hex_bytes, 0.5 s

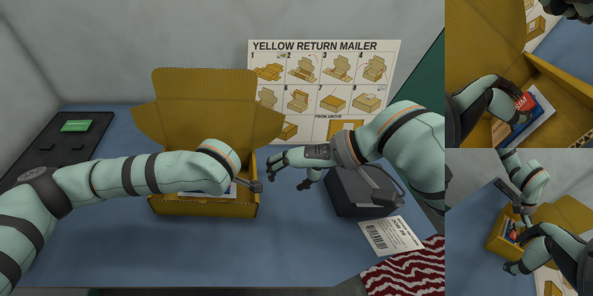R 130 356 231, -13 99 4, -93 -14 34, 45, tips 12 11 104, 17 68 106, 4 68 105. L 0 439 293, 0 100 0, -5 0 -100, 30, tips 13 -17 104, 18 -59 105, 3 -59 105. Base. Head 0 35. Camera 1285, 0 74 67, 100 0 0

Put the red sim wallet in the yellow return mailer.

800800800800800800725800800800800800800800800800804804813800800800D1C800800800800800800800800800800800800800800
